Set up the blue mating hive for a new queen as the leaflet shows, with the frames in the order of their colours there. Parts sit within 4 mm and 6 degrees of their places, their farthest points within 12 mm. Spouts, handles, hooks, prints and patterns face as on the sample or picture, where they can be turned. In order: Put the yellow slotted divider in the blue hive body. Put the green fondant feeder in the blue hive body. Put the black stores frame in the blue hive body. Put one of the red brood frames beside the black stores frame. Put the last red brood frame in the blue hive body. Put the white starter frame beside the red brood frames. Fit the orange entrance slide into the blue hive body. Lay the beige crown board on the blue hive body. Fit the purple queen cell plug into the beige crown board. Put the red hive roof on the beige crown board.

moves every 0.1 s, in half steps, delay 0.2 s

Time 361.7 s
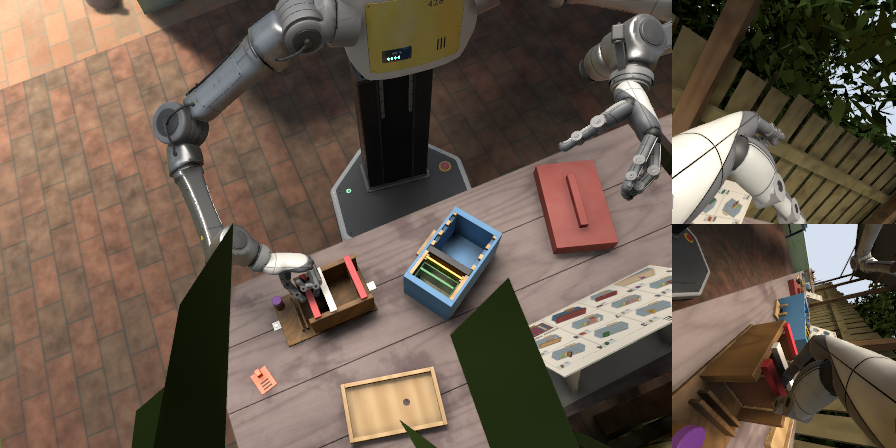C564 R449824360528577443592495538006t516534634i517567636m507547580r489544571e377772452 L583704370426530440440513579104t509510633i525388635m506387635r489387631e664732473

Rt501508497i501491497m500500497r500500498
Rt501514495i502486495r500500497
Rt501514495i502487495m500500496r500500497
R500488502t501515495i502487495m500500497r500500497
R500472502t501514496m500500497r500500497
R500448502t501514496m500500497r500500497
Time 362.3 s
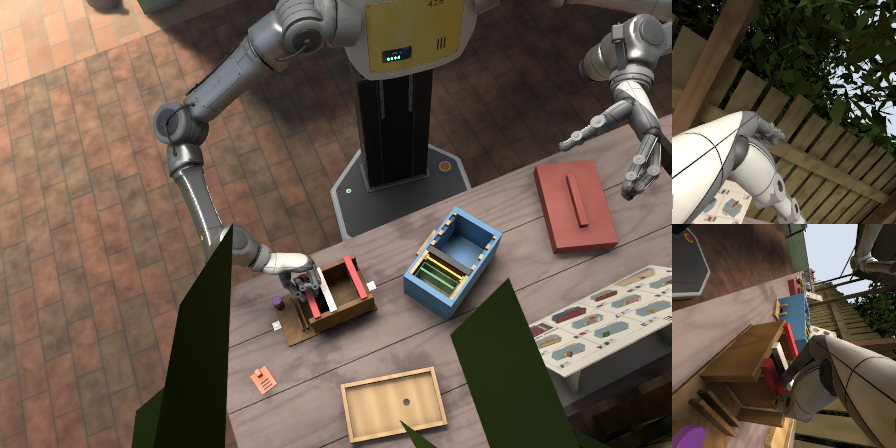C564 R449824360528577443592495538003t516536634i517564635m507547577r489544568e377772452 L583704370426530440440513579104t509510633i525388635m506387635r489387631e664732473

R502424502t501514496m500500497r500500497
R502402502t501514496m500500497r500501497
R502390504t501514496m500500497r500501497
R522400509500496500500t501514496m500500497r500501497
R559424519500490500500t501515496m500500497r500501498
